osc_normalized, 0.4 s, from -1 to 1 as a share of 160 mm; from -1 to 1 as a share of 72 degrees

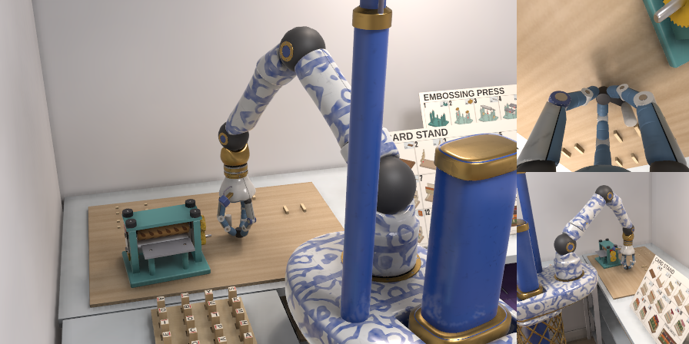R 502 95 47, -9 0 -100, 97 23 -9, 15, tips 0 -15 146, 14 7 146, -14 8 146. Base. Camera -883 790 935, 80 -43 -43, -48 -88 -1

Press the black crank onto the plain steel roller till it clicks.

[-0.044, 0.053, 0.032, -0.004, 0.231, -0.292, 1.00, 0.000, 0.000, 0.000, 0.000, 0.000, 0.000, 0.000, 0.000, 0.000, 0.000, 0.000, 0.000]
